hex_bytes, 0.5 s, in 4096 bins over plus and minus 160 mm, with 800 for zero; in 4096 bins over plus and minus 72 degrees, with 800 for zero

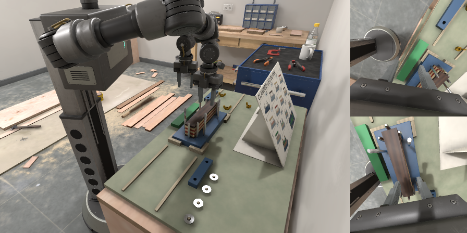R 125 415 762, 0 100 0, 84 0 -54, 43. L 45 428 963, 0 100 1, 96 1 -27, 53. Base. Camera 600, -1 54 84, 100 2 0

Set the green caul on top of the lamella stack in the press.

1ECA9889E8037FE7F19BA4C88C2BD67FC7F9987845800800800
